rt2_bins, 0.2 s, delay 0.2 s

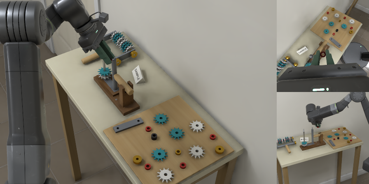R 598 193 218, 18 -51 -84, -94 -34 0, 19. Camera -207 -527 1102, 58 43 -70, 59 -80 0

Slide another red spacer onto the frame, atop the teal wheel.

0 148 152 133 129 128 132 255
